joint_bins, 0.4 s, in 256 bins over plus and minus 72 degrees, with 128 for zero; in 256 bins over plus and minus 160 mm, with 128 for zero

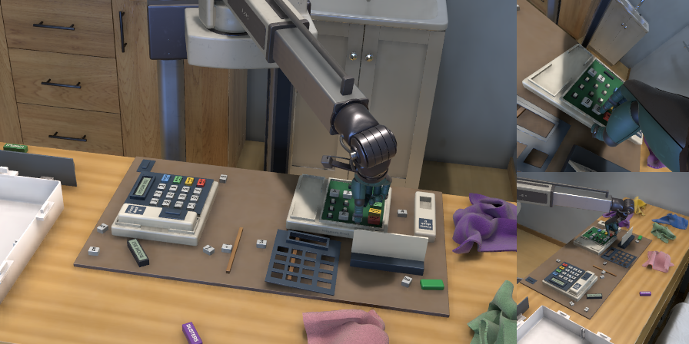R joints -15 84 290 17 -107 -143, 709 209 76, 13 -5 -99, -93 35 -15, 10, tips 15 27 122, 15 68 123, 6 36 87, -8 31 78, -19 32 70. Torso joints 711. Base. Camera 1986 -190 1025, -83 12 -54, 12 99 3

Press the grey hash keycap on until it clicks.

128 127 129 128 128 128 26 128 128 128 128 128 128 128 128 128 128 128 128 128 128 128 128 128 128 128
